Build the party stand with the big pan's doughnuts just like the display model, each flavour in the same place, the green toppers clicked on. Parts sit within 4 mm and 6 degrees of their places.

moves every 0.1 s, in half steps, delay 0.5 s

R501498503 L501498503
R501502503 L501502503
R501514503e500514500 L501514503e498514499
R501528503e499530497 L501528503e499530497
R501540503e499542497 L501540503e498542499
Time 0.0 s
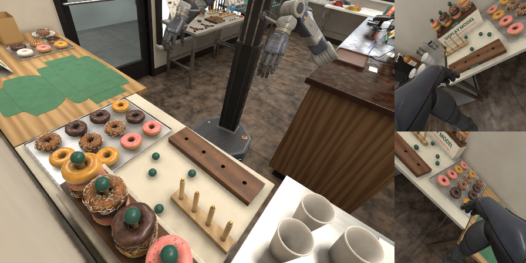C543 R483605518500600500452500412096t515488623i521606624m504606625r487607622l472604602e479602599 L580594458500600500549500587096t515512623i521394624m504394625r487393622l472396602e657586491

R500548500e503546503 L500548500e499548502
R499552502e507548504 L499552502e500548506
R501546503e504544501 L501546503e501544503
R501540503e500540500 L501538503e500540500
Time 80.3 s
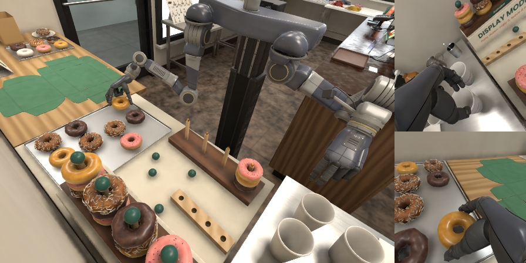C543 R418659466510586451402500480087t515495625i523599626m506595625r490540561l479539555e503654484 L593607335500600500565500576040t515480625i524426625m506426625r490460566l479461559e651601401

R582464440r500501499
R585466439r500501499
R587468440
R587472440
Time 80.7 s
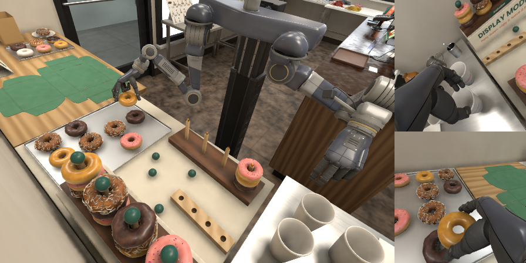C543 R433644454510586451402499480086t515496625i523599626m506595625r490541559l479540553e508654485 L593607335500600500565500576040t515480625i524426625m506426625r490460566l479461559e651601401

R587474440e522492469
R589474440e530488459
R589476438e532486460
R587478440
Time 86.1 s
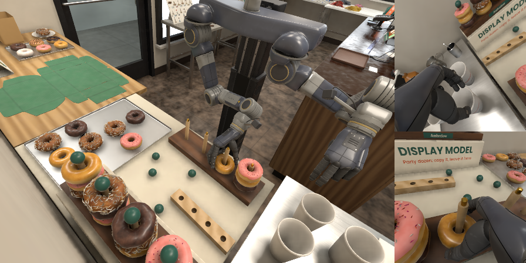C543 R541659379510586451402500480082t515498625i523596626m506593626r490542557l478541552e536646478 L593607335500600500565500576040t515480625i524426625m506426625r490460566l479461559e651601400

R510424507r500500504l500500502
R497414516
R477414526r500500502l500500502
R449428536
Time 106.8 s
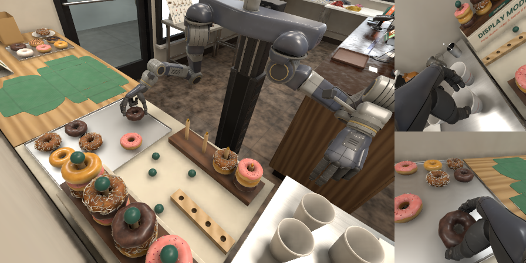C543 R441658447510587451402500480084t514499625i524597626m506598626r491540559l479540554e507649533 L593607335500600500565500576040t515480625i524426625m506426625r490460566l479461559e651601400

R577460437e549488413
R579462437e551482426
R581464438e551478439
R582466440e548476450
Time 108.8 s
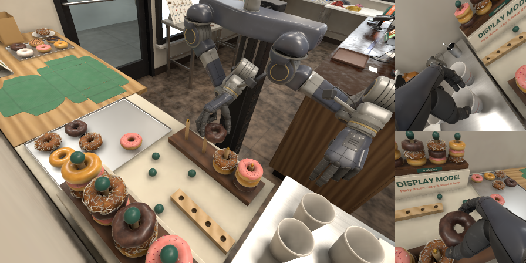C543 R528624386510587451402500480080t515501625i523595626m506596626r490543557l478541552e547636471 L593607335500600500565500576040t515480625i524426625m506426625r490460566l479461559e651601400

hold
hold
hold
hold
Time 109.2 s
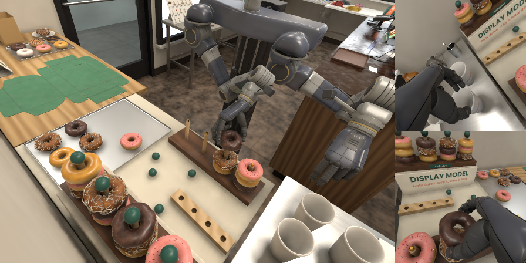C543 R541626379510587451402500480079t515501625i523595626m506595626r490543557l478541552e551632470 L593607334500600500565500576040t515480625i524426625m506426625r490460566l479461559e651601400

hold
R499498504
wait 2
R499520504t499505500
R499544502
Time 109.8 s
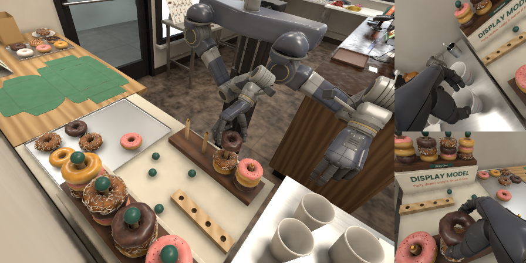C543 R542626379511586451402500480077t515502625i523594626m506595626r490543557l478541552e551632470 L593607335500600500565500576040t515480625i524426625m506426625r490460566l479461559e651601400

R499560502
R499562502
R499552504
R499534504
R499516504
hold
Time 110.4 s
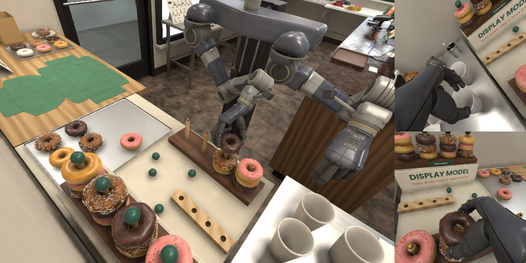C543 R542630379510587451402500480077t514502625i523594626m506594626r490543557l478541552e550634471 L593607335500600500565500576040t515480625i524426625m506426625r490460566l479461559e651601400

Rt502504501i501497500
hold
Rt501504500i500498500m499498500
R501500503t499502500i499500500m500499500
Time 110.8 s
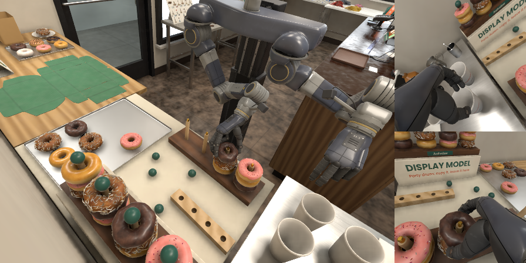C543 R542642379510586451402500480077t514502625i523594626m506594626r490543557l478541552e546639475 L593607335500600500565500576040t515480625i524426625m506426625r490460566l479461559e651601400

Rt499500500i499501500m500501500
Rt499498500i500503500m500503500
Rt500497500i500503501m500504500
Rt500496500i500503501m500505500
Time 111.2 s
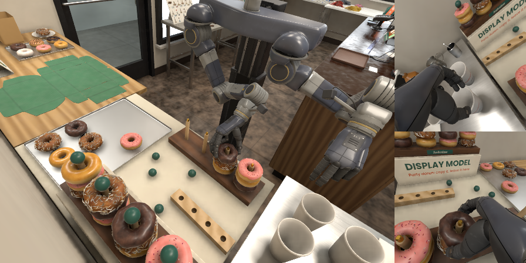C543 R542642379511586451402500480077t515502625i524593626m506594626r490543557l478541552e546639475 L593607335500600500565500576040t515480625i524426625m506426625r490460566l479461559e651601400

R499496502t500490499i500507499m500509500r500500503l500500502
R499480502t501490498i500507498r500500504l500499503
R499460504r500500504l500499503e518482489
R492446504r500498505l501497504
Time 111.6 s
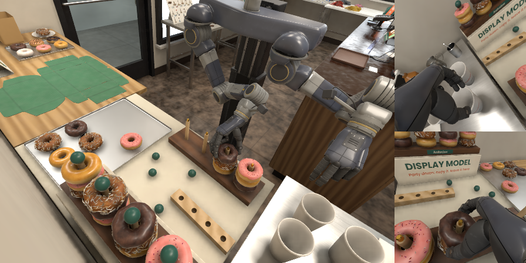C543 R542643379511586451402500480080t514501625i523595626m506595626r490543557l478541552e546639475 L593607335500600500565500576040t515480625i524426625m506426625r490460566l479461559e651601400

R479442506l501498503
R449450509499500502500t500499500i500501500r500498503l501499503
R420466514r500500502
R402486519
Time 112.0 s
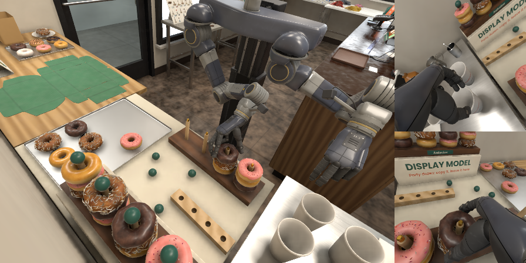C543 R542641379511586451402500480096t514491624i524602625m506605626r490542560l478541554e546639475 L593607335500600500565500576040t515480625i524426625m506426625r490460566l479461559e651601400

R398500522r500500501l500501501
R400510525e471522505
R399518526l500500501
R400522529
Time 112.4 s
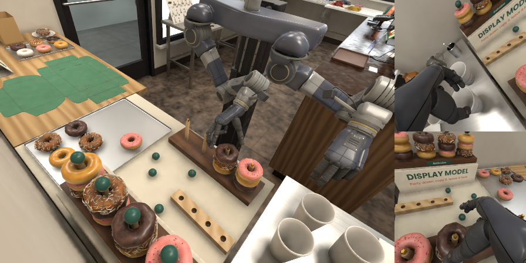C543 R539631379511586451402500479096t515488623i524605625m506606626r490540564l479538557e548635471 L593607335500600500565500576040t515480625i524426625m506426625r490460566l479461559e651601400

R402526530
R404528532
R404530532
R405532535500500500500
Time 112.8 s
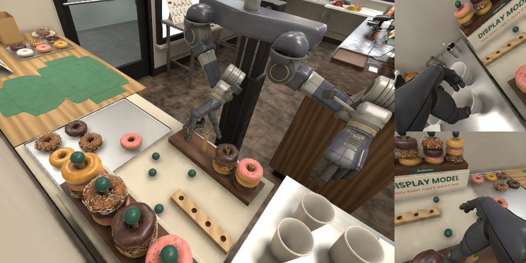C543 R515629384510587451402500479096t515488623i524604625m506606626r490540566l479539559e542640471 L593607335500600500565500576040t515480625i524426625m506426625r490460566l479461559e651601400

R407532535
R407532535e472512514
R406532537
R408532538
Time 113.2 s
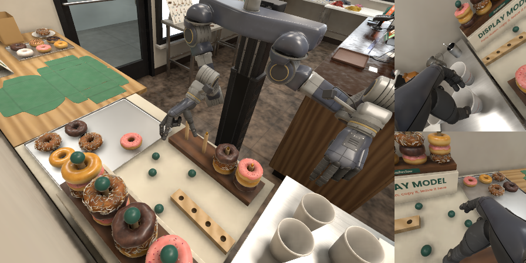C543 R493635389510587451402500479096t515488623i524604625m506606626r490540566l479539560e533645474 L593607335500600500565500576040t515480625i524426625m506426625r490460566l479461559e651601400

R408532538
R413530535
R425526531
R446518523
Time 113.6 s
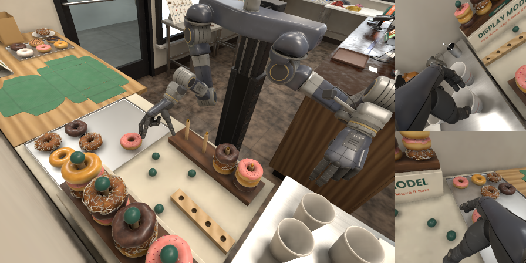C543 R473642396510587451402500479096t515488623i524604625m506606626r490540566l479539560e526649478 L593607335500600500565500576040t515480625i524426625m506426625r490460566l479461559e651601400

R465510516
R482504509
hold
hold
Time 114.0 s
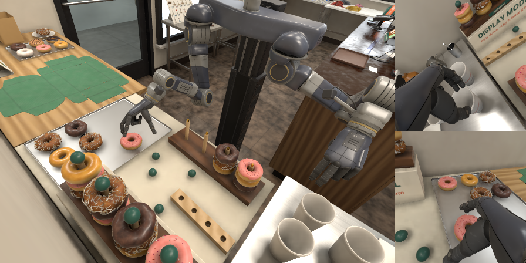C543 R453649404510587451402500479096t515488623i524604625m506606626r490540566l479539560e519651479 L593607335500600500565500576040t515480625i524426625m506426625r490460566l479461559e651601401

hold
hold
R499522504
R499542504
